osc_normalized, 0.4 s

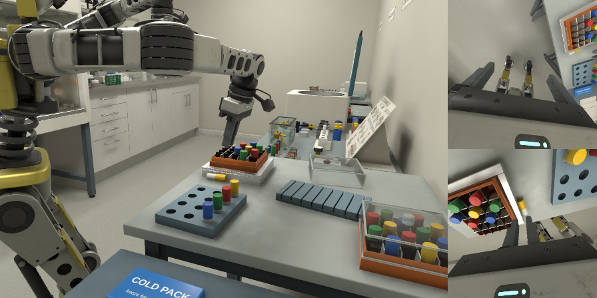R 459 -294 121, -14 20 -97, -83 -56 0, 16. L 402 27 326, 0 0 -100, 0 -100 0, 110. Base. Camera 25 -983 337, 50 82 -28, 86 -51 3

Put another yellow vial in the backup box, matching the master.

[-0.026, 0.038, -0.025, -0.089, -0.037, -0.576, -0.44, 0.000, 0.000, 0.000, 0.000, 0.000, 0.000, -1.00, 0.000, 0.000, 0.000]
